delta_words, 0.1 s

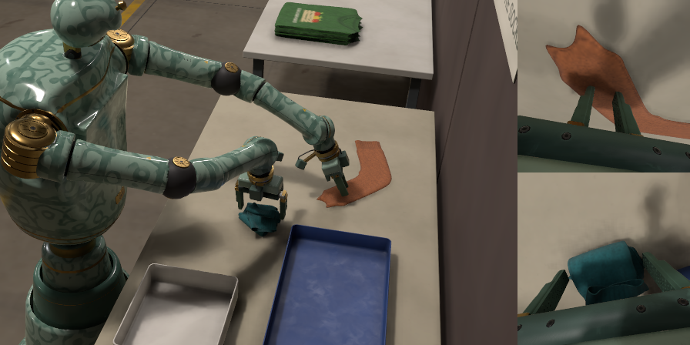R 51 1160 1481, 6 99 15, 94 -1 -34, 110. L 291 1179 1614, 44 90 -5, 10 1 100, 28. Base. Camera 1200, 2 57 82, 100 -4 0

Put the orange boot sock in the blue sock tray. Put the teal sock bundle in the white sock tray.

R left 1 down 23 away 1 tipaway 0 close 26 L left 1 down 10 close 7 B500500500
